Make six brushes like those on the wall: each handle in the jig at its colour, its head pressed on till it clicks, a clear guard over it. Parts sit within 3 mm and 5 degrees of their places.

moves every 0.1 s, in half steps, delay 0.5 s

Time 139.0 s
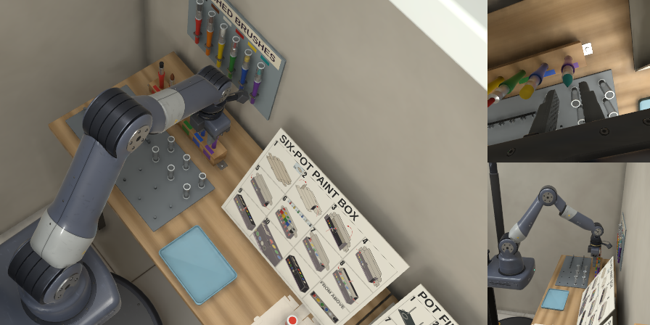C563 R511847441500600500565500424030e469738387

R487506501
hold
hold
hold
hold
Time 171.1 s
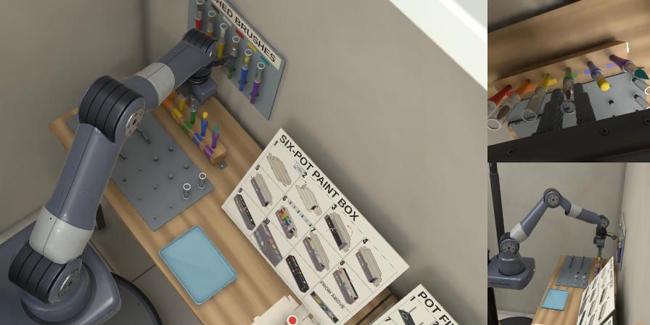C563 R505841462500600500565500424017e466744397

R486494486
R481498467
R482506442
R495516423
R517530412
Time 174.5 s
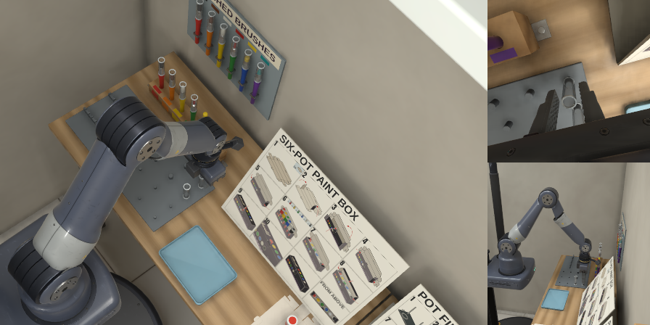C563 R512867420500600500565500424030e476740384

R498498499
R500486500
R500470500
R500446500
R498424506
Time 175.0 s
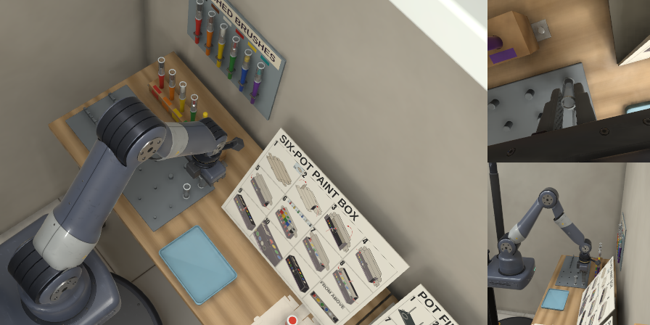C563 R512866420500600500565500424017e476740384

R498410521
R499410536
R500418556
R499426570
R498434577
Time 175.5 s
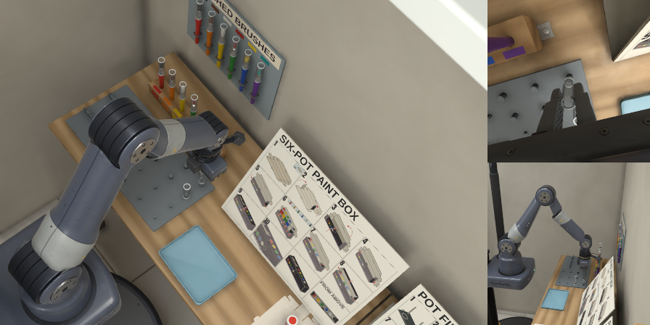C563 R512858421500600500565500424017e474737382

R498438578
R497444574
R498450566
R499464547
R498478527
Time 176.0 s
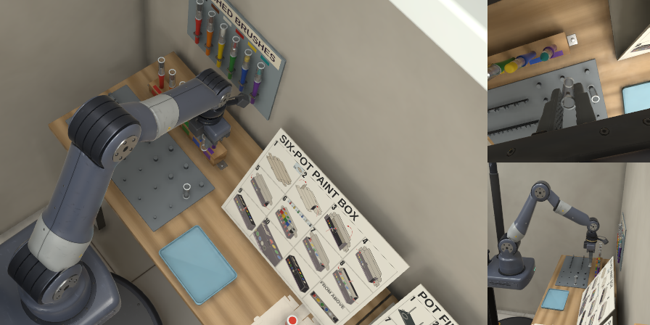C563 R512836435500600500565500424017e466732379

R500488511
hold
R501498498
hold
R499500497
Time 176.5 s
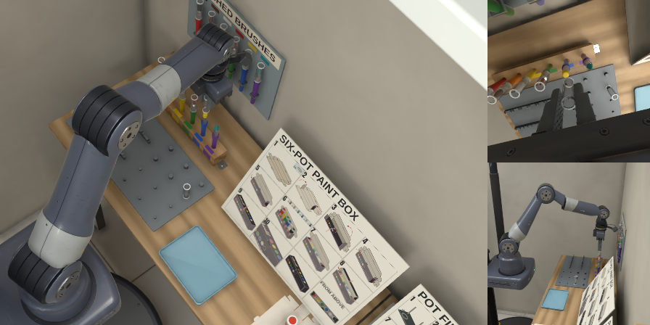C563 R512823453500600500564500424017e466736387

R500512496
R500524496
R499532497
R499536497
R501536498
R501534498
R499536497
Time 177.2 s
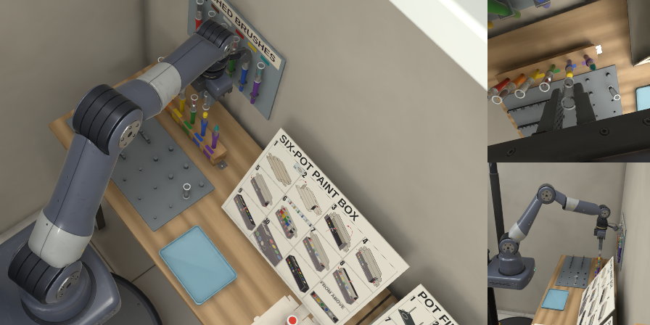C563 R512823454500600500565500424017e466737388

R499536497
R501528498
R499520497
R499510497
hold
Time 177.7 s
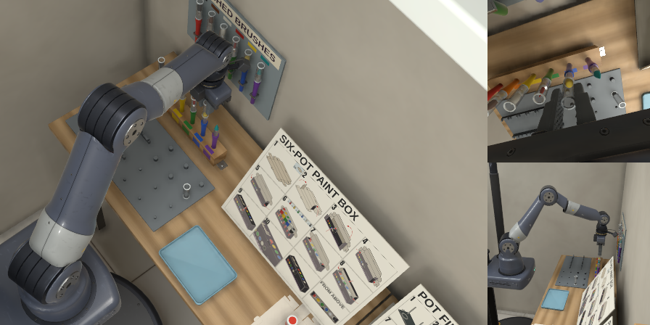C563 R512833454500600500565500424017e468739390

hold
R501498498500500500513
hold
hold
R499498497
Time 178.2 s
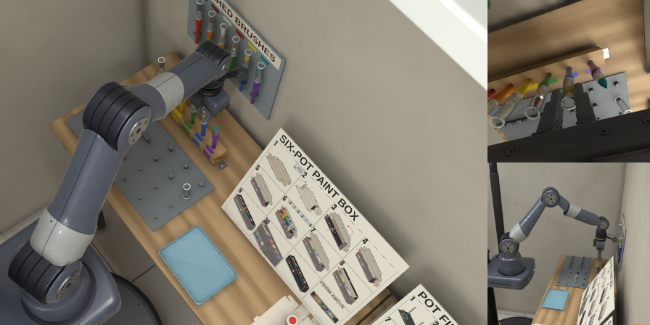C563 R512840454500600500565500424017e469741392

R494498493
R486496486
R475496469
R467504447
R468516426
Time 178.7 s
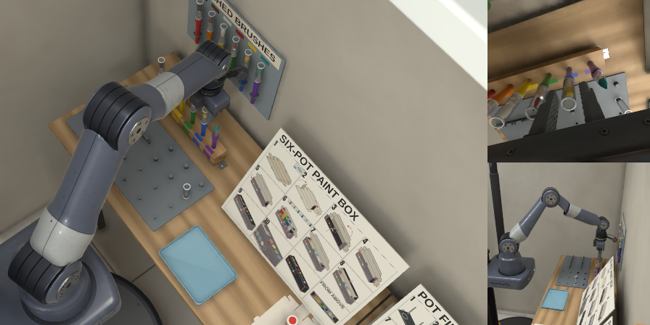C563 R512840454500600500565500424030e469741392

R480532413
R490542408
R493544407
R494542410
R495540419
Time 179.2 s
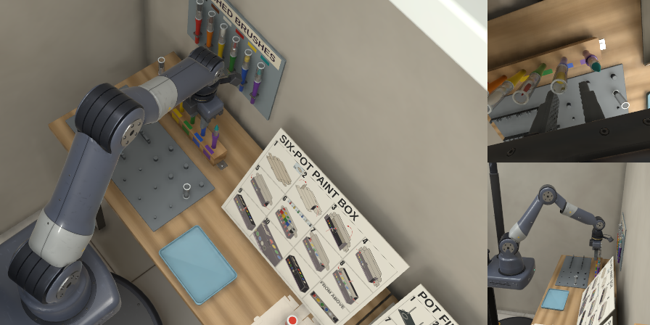C563 R507840447500600500565500424030e466737388

R496532432
R498520454
R499512474
hold
R499500497
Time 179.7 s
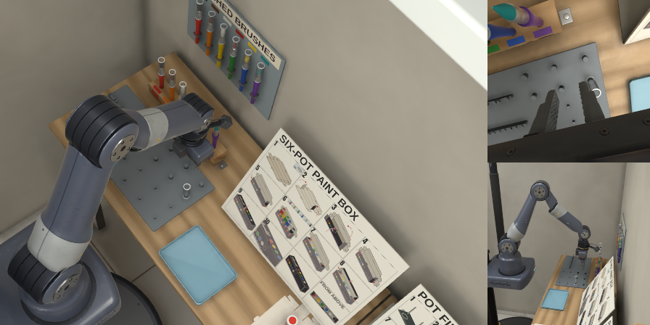C563 R503851423500600500565500424030e465731378

hold
hold
R501510498
R501524498
R498534499
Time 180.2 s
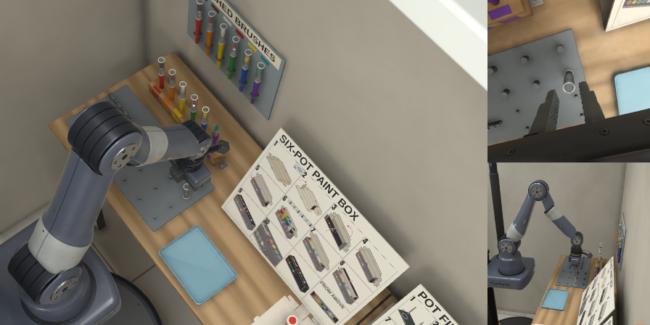C563 R503857412500600500565500424030e467731376

R498540499
R499534497
R501520498
R501508498
hold
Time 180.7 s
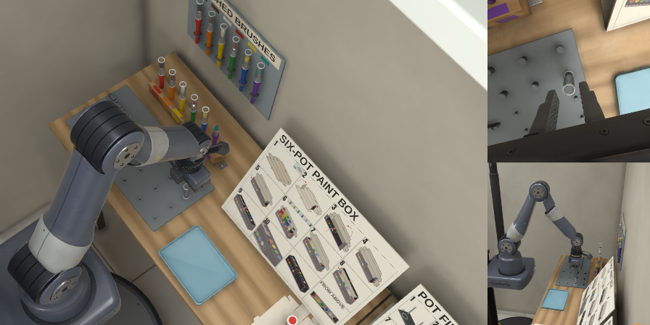C563 R503859412500600500565500424030e468732377

hold
R498498499500500500484
hold
hold
hold
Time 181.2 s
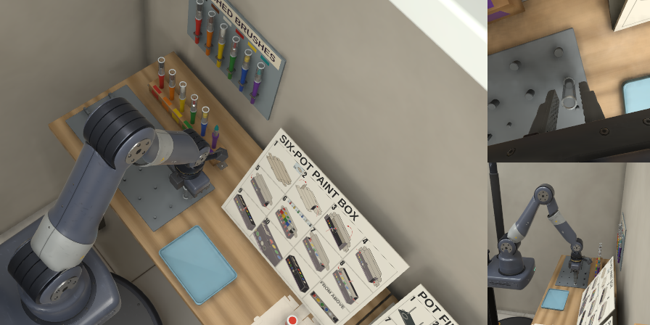C563 R503866412500600500565500424030e472736381

R501498498
R501486498
R500468500
R501442503
R503420508
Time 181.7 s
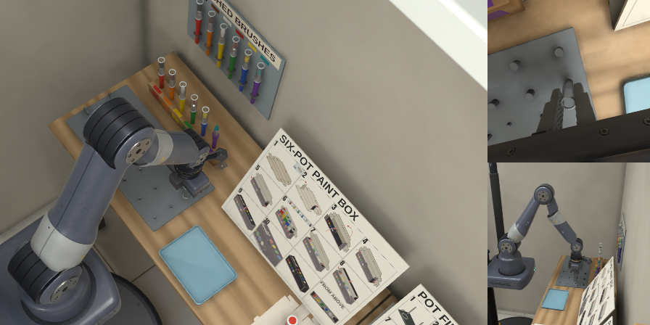C563 R502866412500600500565500424017e472735381

R511408521
R520410538
R529420554
R534432567
R538438574
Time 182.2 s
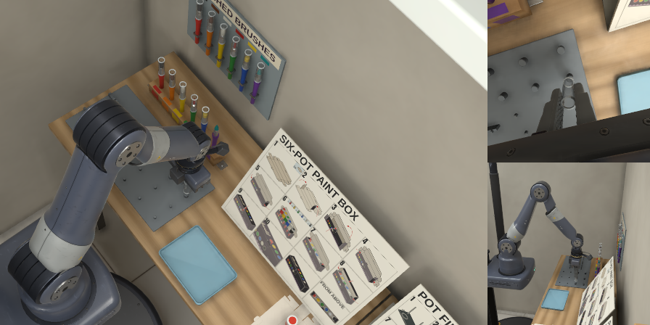C563 R503857413500600500565500424017e468732377

R539440577
R537446572
R531452563
R524464543
R515476527
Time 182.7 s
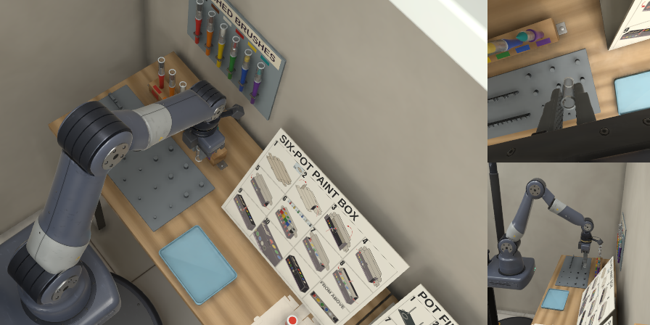C563 R510835427500600500565500424017e463729374

R506488511
hold
hold
hold
hold
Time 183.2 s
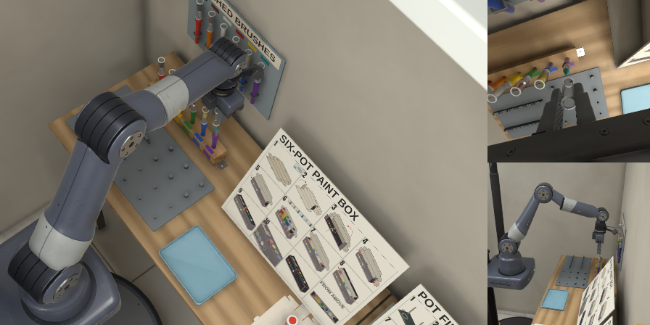C563 R519823444499600499565500424017e468735383

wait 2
R499510497
R500520496
R500526496
R499528497
R499530497
R499530497
R501528498
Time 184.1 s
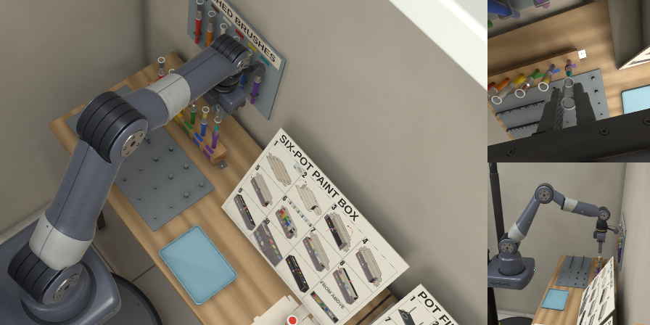C563 R519823445500600500565500424017e469735384

R499530497
R499530497
R499528497
R500522500
R501516498
